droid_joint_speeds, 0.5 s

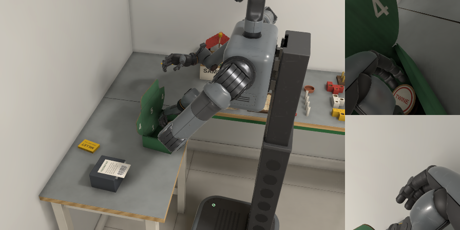R joints -22 81 -28 119 37 38 95, 435 -236 250, 14 99 -8, 98 -13 12, 34, tips 17 21 124, 26 72 125, 6 72 124, -15 73 121. L joints 38 24 -94 106 -3 -83 100, 376 -77 31, 0 0 -100, -100 9 0, 61, tips 16 -8 123, 27 -86 125, 6 -86 125, -16 -86 121. Torso joints 753. Base. Camera -43 1265 1152, 24 -76 -61, -96 -30 -1

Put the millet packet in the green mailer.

[0.00, 0.00, 0.00, 0.00, 0.00, 0.00, 0.00, 0.64, 0.000, 0.000, 0.000, 0.000, 0.000, 0.000, 0.000, 0.000, 0.000, 0.000, 0.000, 0.000, 0.04, 0.05, 0.09, 0.23, 0.07, -0.18, -0.08, 0.35, 0.000, 0.000, 0.000, 0.000, 0.000, 0.000, 0.000, 0.000, 0.000, 0.000, 0.000, 0.000, -0.001, 0.000, 0.000, 0.000]
